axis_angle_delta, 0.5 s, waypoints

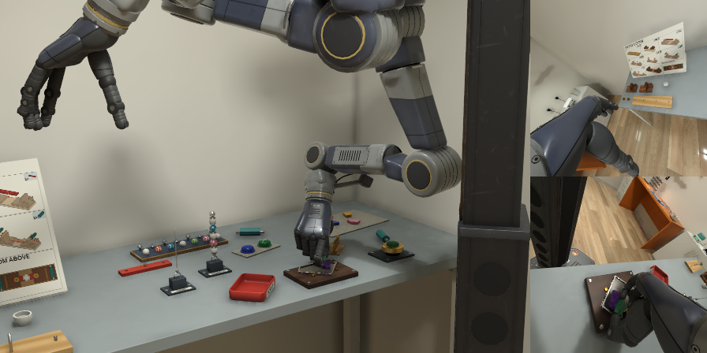R 230 -238 17, 0 -10 -99, 1 99 -10, 17, tips 17 24 107, 18 66 105, 6 45 64, -10 42 57, -22 41 52. L 423 397 439, 0 0 -100, -100 0 0, 96, tips 15 12 123, 21 -106 124, 4 -106 125, -13 -107 122, -28 -104 102. Base. Camera -77 1244 586, 27 -93 -24, -96 -27 -3

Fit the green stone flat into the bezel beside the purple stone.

right position: -0.1 -0.5 -0.3; rotation: -0.99 -0.01 -0.10 0.4; gripper: 1.9; thumb: 0.0 0.0 0.0; index: -0.2 0.6 0.5; middle: 0.0 0.0 0.0; ring: 0.0 -0.1 0.0; little: 0.0 0.0 0.0
left position: 0.0 0.0 0.0
base: 0.0 0.0 0.0
